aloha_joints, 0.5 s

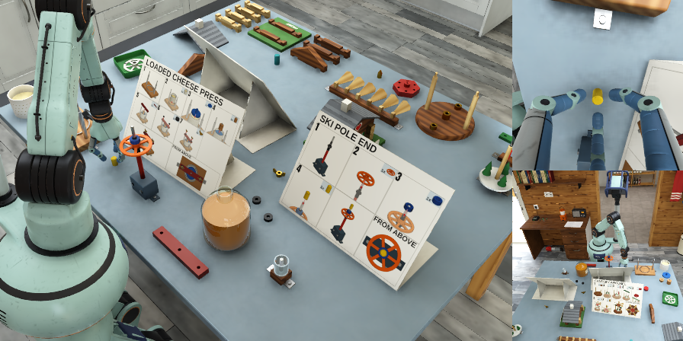R joints -44 35 123 -17 18 85, 266 287 41, 0 -1 -100, 91 -41 0, 40, tips 0 -28 147, 24 14 146, -24 14 147. Torso joints 286. Base. Camera -299 -893 1169, 51 50 -70, 70 -72 0
[-0.775, 0.617, 2.141, -0.303, 0.313, 1.487, 0.28, 0.000, -0.028, 0.147, 0.024, 0.014, 0.146, -0.024, 0.014, 0.147, 0.286, 0.000, 0.000, 0.000]

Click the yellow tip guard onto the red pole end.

[-0.771, 0.668, 2.133, -0.352, 0.270, 1.533, 0.28, 0.000, -0.028, 0.147, 0.025, 0.014, 0.146, -0.024, 0.015, 0.147, 0.286, 0.000, 0.000, 0.000]
